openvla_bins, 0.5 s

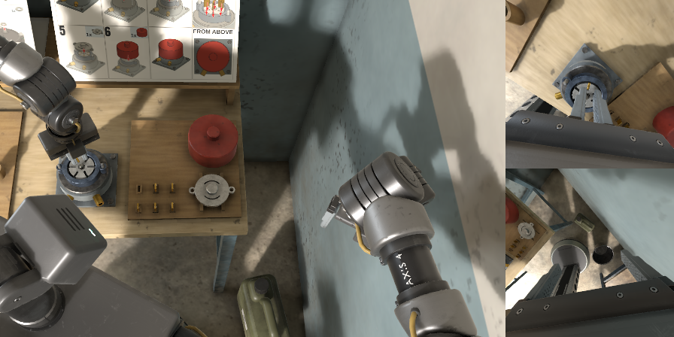R 183 118 931, -10 43 90, 89 44 -11, 110. L -396 -27 1208, -10 43 90, 84 -45 30, 14. Camera 1210, 10 -43 -90

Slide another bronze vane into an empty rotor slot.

128 128 128 128 128 128 255 189 168 121 123 152 178 32
